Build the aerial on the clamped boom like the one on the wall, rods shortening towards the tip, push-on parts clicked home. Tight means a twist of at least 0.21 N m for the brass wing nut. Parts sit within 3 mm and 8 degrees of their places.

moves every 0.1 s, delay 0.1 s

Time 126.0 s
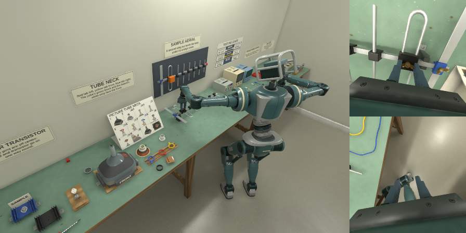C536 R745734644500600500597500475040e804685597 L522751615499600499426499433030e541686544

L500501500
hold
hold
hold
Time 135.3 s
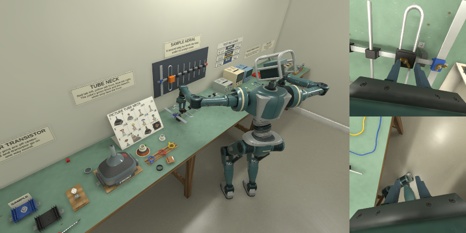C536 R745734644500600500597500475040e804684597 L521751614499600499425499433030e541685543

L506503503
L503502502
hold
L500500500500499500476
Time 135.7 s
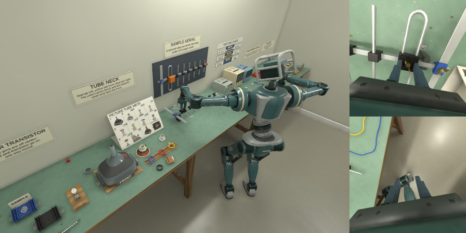C536 R745734644500600500597500475040e804684597 L522752615499600499425499434030e541685544

hold
L500500500500500500500
hold
hold
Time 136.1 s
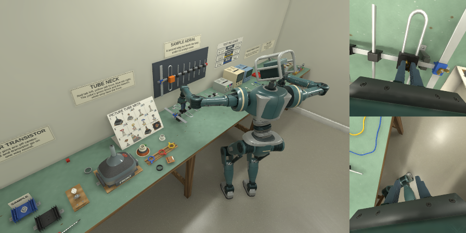C536 R745734644500600500597500475040e804684597 L522752615499600499426499433012e541685544

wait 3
L501500500500523500500
L501500500499547500500
L501500500499558500500
L501500500499557500500
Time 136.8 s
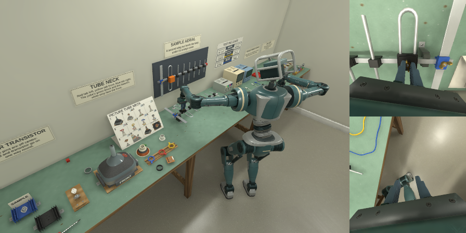C536 R745734644500600500597500475040e804684597 L522752615499600499409499459012e541685544

L501500500500547500500
L501500500500536499500
L501500500499531499500
L502500500499531500500
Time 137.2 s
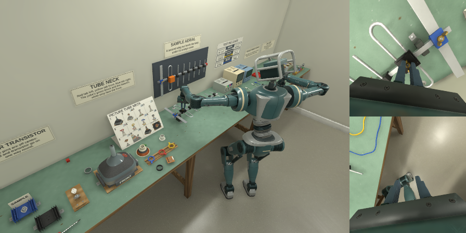C536 R745734644500600500597500475040e804684597 L522752615499600499403499525012e541685544

L502500500500530500500
L502500500500529500500
L502500500500525499500
L502500500499521499500
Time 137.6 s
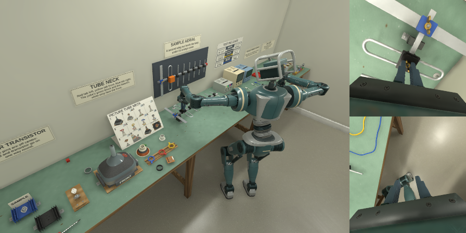C536 R745734644500600500597500475040e804684597 L522752615499600499422499562012e541685544

L502500500499518499500
L502500500500517500500
L502500500500518500500
L502500500500518499500
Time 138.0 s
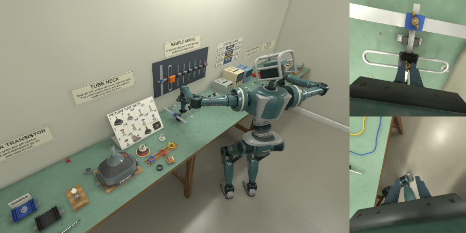C536 R745734644500600500597500475040e804684597 L522752615498600499444500583012e541684544

L502500500499518499500
L502500500499517499500
L502500500500513500500
L502500499500509500500
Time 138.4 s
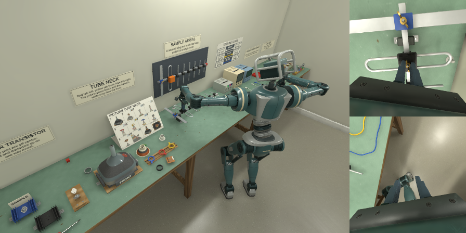C536 R745734644500600500597500475040e804684597 L522752615499600499462500592012e541684544

L502500499500508499500
L500500500500499500500
hold
hold
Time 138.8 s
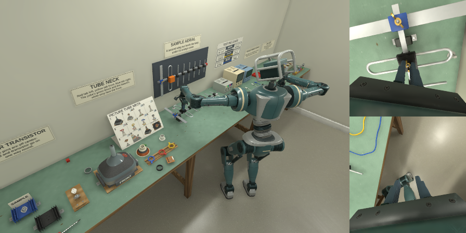C536 R745734644500600500597500475040e804684597 L522752615498600499469500595012e541684544

hold
hold
L500500500500503500500
L500500500500506500500
hold
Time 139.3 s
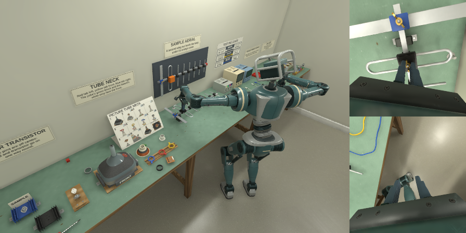C536 R745734644500600500597500475040e804684597 L522752615498600499469500595012e541684544

hold
hold
L500500500500502500515
hold
L500500500500501500500
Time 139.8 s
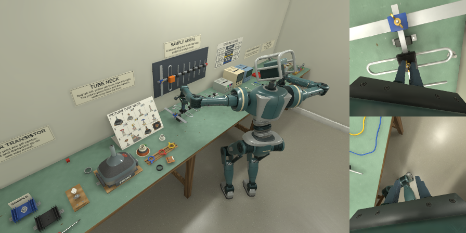C536 R745734644500600500597500475040e804684597 L522752615498600499472500596018e541684544

hold
hold
hold
L501494500
L502484501
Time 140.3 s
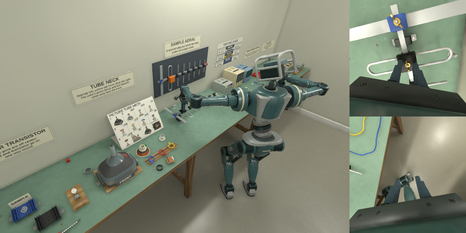C536 R745734644500600500597500475040e804684597 L522752615498600499472500596027e541684544

L511480506500499500540
L526485514500497500540
L538493522500496500540
L545498526500495500532
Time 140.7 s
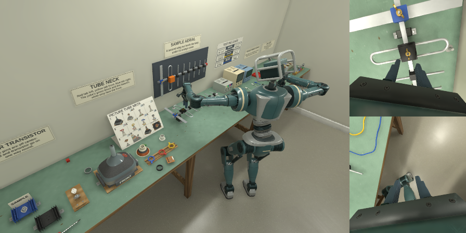C536 R745734644500600500597500475040e804684597 L531745620498600499469500595049e540685547

L548501527500495499500
L549502526500495499500
L548503526500495499500
L548503527500495500500
